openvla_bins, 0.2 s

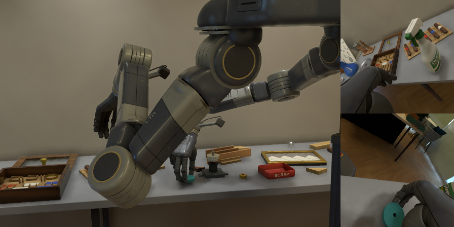R 56 207 1319, 4 98 19, -48 19 -86, 45, tips 14 16 125, 24 76 125, 6 76 125, -10 42 59, -22 41 53. L -130 62 1052, 4 98 19, 60 13 -79, 96, tips 15 12 123, 21 -106 124, 4 -106 125, -13 -107 122, -28 -104 102. Base. Camera 487, -3 -98 -20

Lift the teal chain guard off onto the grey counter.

128 136 130 128 128 128 80 129 128 128 128 128 128 128 128 128 128 128 128 128 128 128 128 128 128 128 128 128 255 128 128 128 128 128 128 128 128 128 128 128 128 128 128 128 128 128 128
